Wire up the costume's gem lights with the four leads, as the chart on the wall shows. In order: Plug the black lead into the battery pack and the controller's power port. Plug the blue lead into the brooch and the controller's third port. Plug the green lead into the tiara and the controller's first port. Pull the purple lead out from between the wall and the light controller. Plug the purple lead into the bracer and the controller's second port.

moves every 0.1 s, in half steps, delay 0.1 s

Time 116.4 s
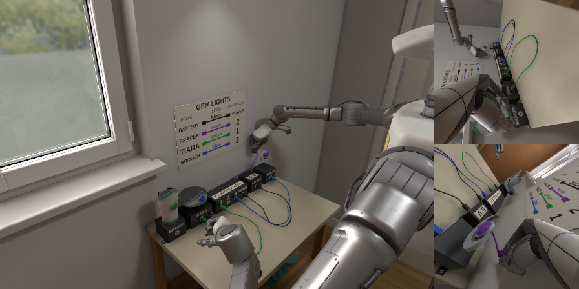C524 R547651583474592528420495440000t517539633i517562634m507549567r489547560e651589539 L487660427430561536455500411016t515472634i516426635m507453580r489457571e508611302

R500422492t502529487e506464508
R497420489t502529487e504464507
R493420486t502529487e500464506
R488420481503500503500t502529487
R483420475509498506500t502529487
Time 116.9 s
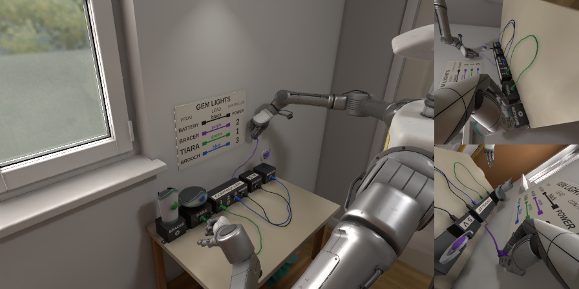C524 R546630580473592528420495440000t517539633i517562634m507549567r489547560e654579541 L487660427430561536455500411016t515472634i516426635m507453580r489457571e508611302

R475416467512496509500t502529487
R469412459516496512500t502529487
R464410454517498515500t501529487
R463410452517498515500t501529487e495470503
R463412452516496512500t501529487e487468503
